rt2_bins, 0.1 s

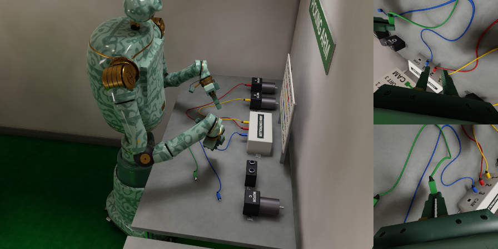R 419 -132 889, 7 44 -90, 36 83 43, 7. L 403 101 940, 52 -36 -78, -8 88 -46, 30. Base. Camera 522 -1309 1932, -15 77 -62, 98 19 -1

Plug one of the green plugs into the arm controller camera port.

0 131 143 129 144 121 145 255 127 108 129 112 126 125 187 128 128 128
